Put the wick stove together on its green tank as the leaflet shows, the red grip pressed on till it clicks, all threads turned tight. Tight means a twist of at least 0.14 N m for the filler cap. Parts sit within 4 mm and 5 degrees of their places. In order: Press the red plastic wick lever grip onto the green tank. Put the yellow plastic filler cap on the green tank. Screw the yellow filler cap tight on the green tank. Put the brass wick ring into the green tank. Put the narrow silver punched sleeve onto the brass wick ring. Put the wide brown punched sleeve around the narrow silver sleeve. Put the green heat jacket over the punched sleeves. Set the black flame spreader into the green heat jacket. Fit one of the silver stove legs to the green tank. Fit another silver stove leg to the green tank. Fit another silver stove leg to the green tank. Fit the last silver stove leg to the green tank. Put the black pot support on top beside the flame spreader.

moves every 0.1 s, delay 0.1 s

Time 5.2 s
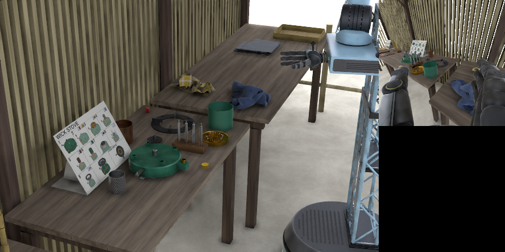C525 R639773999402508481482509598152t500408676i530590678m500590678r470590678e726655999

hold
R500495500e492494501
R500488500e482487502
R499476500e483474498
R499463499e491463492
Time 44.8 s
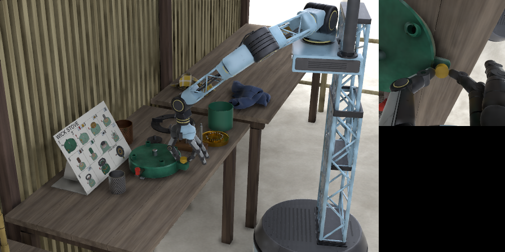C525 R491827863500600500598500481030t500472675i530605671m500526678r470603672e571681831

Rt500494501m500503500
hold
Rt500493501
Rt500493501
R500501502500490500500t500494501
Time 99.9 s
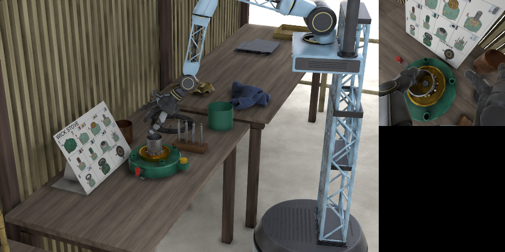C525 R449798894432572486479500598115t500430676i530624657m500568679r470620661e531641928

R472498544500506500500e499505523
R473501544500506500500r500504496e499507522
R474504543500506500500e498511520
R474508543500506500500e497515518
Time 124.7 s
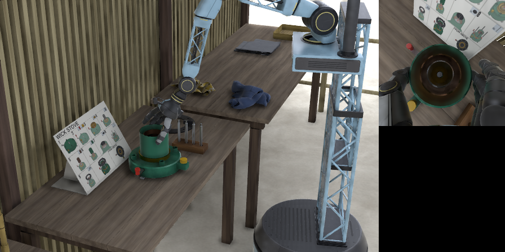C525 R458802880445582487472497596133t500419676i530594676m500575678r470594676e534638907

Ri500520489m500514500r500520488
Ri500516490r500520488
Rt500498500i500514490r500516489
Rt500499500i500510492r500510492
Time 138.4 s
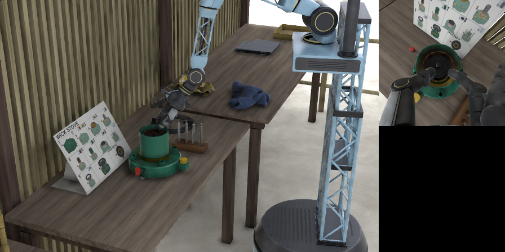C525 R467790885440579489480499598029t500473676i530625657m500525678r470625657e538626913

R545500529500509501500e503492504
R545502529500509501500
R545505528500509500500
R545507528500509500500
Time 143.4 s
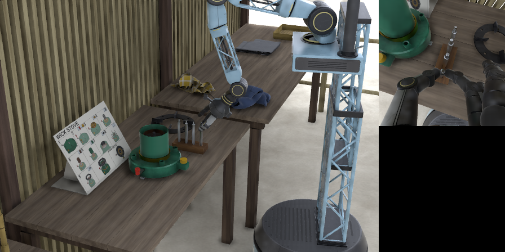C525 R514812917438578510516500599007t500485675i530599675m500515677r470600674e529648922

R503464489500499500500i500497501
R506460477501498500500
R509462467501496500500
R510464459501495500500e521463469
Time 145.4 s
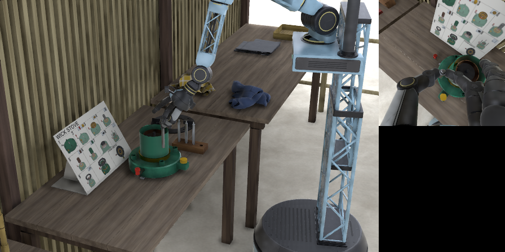C525 R467777853439578490479496598007t500485675i530596676m500515677r470598675e549617890

R448518514500494500500
R450520519500494501500
R454522524500494501500
R457522528500494500500
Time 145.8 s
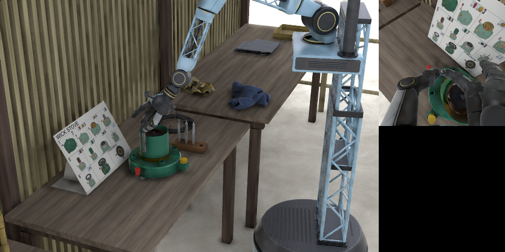C525 R446785858440579485470495595007t500485675i530596676m500515677r470598675e540630896

R466519525499495500500
R478514519499497501500
R488508512
R496503505
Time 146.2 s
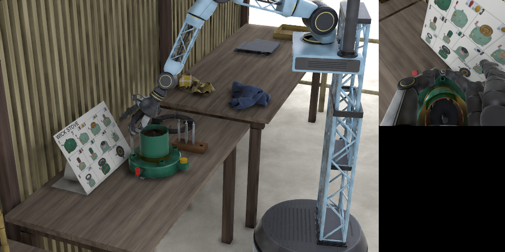C525 R433792867441579482465496594007t500485675i530596676m500515677r470598675e532642908

R500501502500500500500
hold
hold
hold
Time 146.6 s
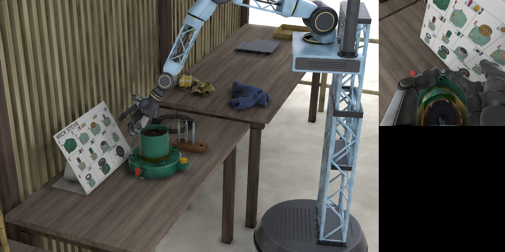C525 R432793867441579481465496593007t500485675i530596676m500515677r470598675e532643910

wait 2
R501500501
R502501503
R503502504
R504502505
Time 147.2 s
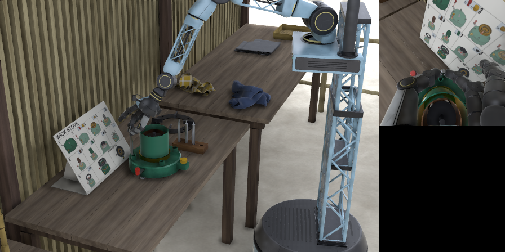C525 R433793868441579482465496594007t500485675i530596676m500515677r470598675e532643911

R504502504
R503502503
R502504501
R501505500
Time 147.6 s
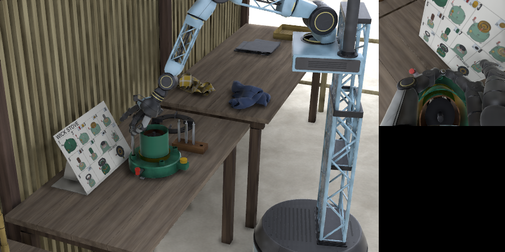C525 R434794870441579482465496594007t500485675i530596676m500515677r470598675e531644913

R500506500
R500505501
R500506501
R500506500
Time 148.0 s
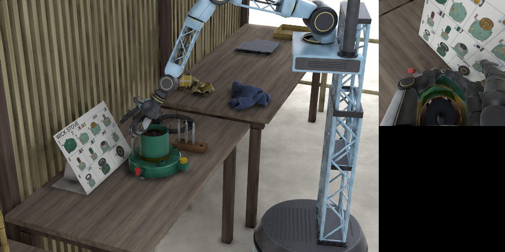C525 R434796870441579482465496593007t500485675i530596676m500515677r470598675e531646913

R501506500
R501505500
R500505501
R500505501
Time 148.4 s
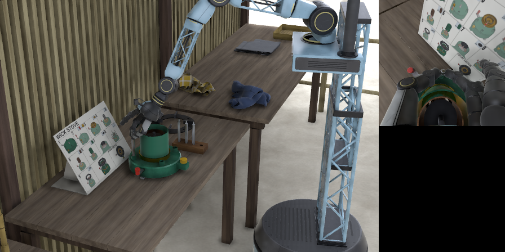C525 R434799869441579481465496593007t500485675i530596676m500515677r470598675e530648913

R500505500
hold
hold
hold
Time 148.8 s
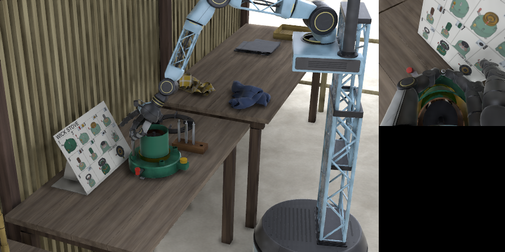C525 R434800870441578481465496593007t500485675i530596676m500515677r470598675e530649913

R500501501t500516493i500499500m500474488
R501500501t500505498m500491497
Rt500499500i500501500m500500501
Ri500501500m500501500
Rt500499500
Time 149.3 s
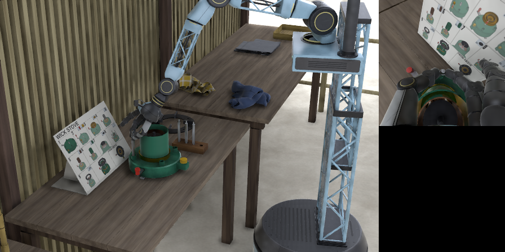C525 R434800870441578481465496593010t500484675i530596676m500517678r470598675e530649914

Rm500500499
Rt500497500m500502499
Rt500491500i500509495m500507500r500509495
Rt500486500i500517490m500512500r500515491
Rt500486500i500517490m500512500r500519487
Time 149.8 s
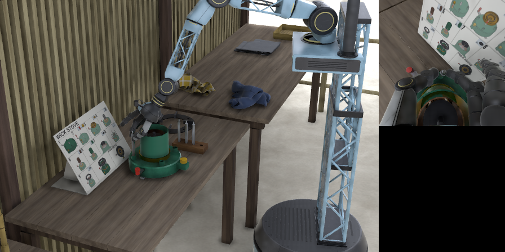C525 R434800870441579481465496593019t500479675i530599674m500521677r470602673e530649914

Rt500491500i500516489m500507500r500517488
Ri500513491r500511491
R500499500i500510492r500508493
R500495500i500507494
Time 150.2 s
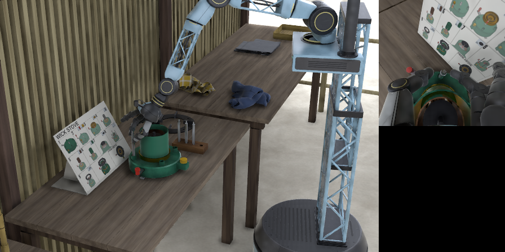C525 R434800870441579482465496593039t500468675i530620661m500530677r470621660e530649914

R500490500
R502479502i500505496r500502499
R506471505t500501501i500505495m500499501
R517472512500501500500t500504501m500496501
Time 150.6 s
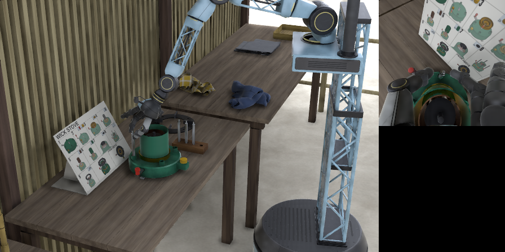C525 R435794870441578481465495594039t500468675i530621661m500530678r470625657e531645914

R528480520499503500500t500505499i500502498m500492498r500498502
R537491526499504500500t500501500i500504496m500499500r500499500
R541499530499504500500t500503499m500496499e506481527
R544503531499504500500t500501500m500501501r500501499e505487528
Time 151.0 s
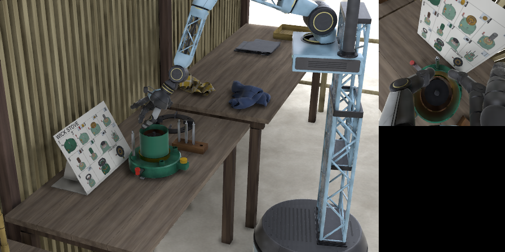C525 R447787879440578484469496595031t500471676i530620661m500525677r470623658e534633921

R544503531499504500500t500501500e504489530
R544504532499504499500e504492531
R544505532499504499500
R544507532499504500500
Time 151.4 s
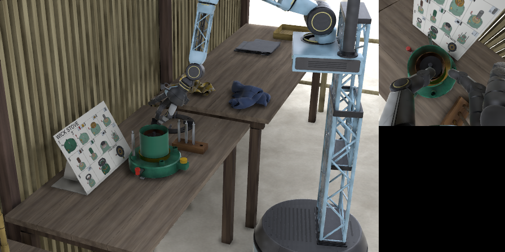C525 R466789892439578486475497597030t500472675i530620661m500525678r470625657e536628933

R544507531499504500500
R543509531499504500500
R543510531499504500500
R543512531499505500500
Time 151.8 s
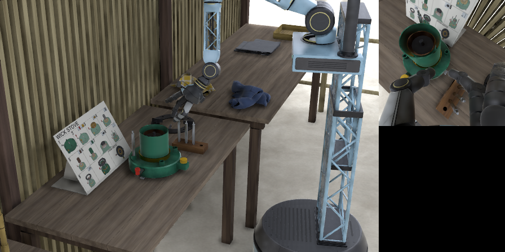C525 R484792905438577489481499598030t500472675i530620661m500525678r470625657e537628946

R542513530499505500500
R541514529500504500500
R538514527500503499500
R528511521499503500500
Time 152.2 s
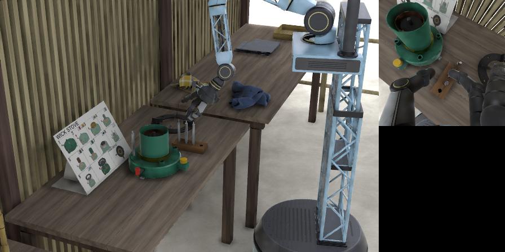C525 R502797918437577492487499599030t500472675i530620661m500525678r470625657e538633958

R518508513e499510511
R508504506500501500500e499504502
R503501501
R501500500
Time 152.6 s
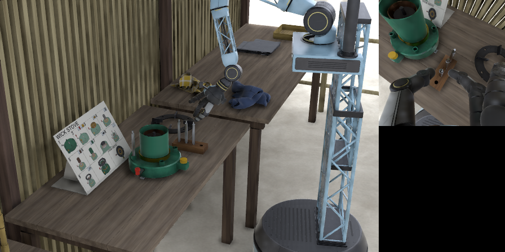C525 R508800923437577493489500599030t500472675i530620661m500525678r470625657e537638963

hold
hold
hold
R499504500
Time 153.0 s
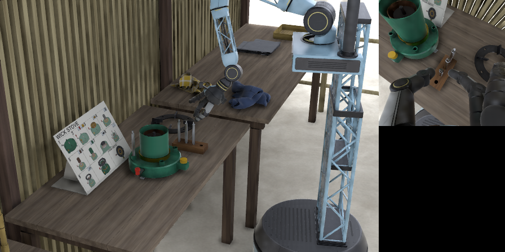C525 R508800923437577493489500599030t500472675i530620661m500525678r470625657e537638963

R498508500
R497515500
R495521499
R494524499
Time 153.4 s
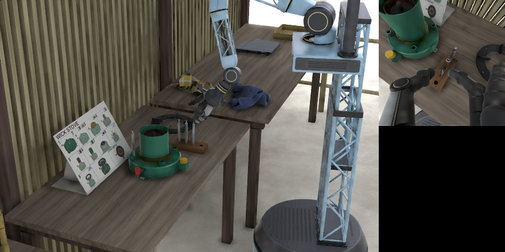C525 R507805923437578493489500599030t500472675i530620661m500525678r470625657e536641963

R494524499
R496518500500501499500
R498511500
R500505500500500500500
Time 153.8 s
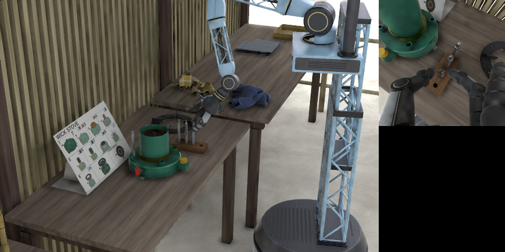C525 R505813922438578494490500599030t500472675i530620661m500525678r470625657e533651963

hold
hold
Rt500501500m500499500
Rt500504500m500495500
hold
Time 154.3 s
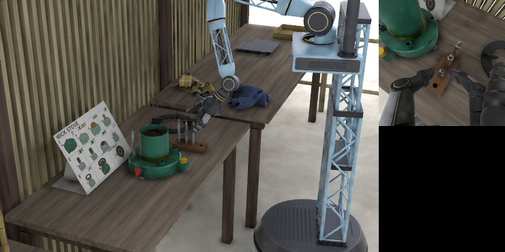C525 R505814922438578493490500599030t500472675i530620661m500525678r470625657e533652963

Rt500504500m500495500
Rt500504500m500495500
Rt500504500m500495500
Rt500504500m500495500
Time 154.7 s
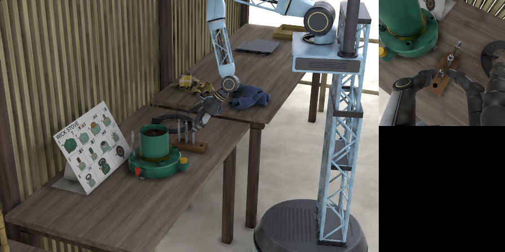C525 R505814922438578493490500599019t500477675i530620661m500519678r470625657e533652963

Rt500504500m500495500
Rt500504500m500495500
Rt500504500m500495500
Rt500503499i500504496m500493497r500499501
Rt500512495i500501499m500480490r500494505
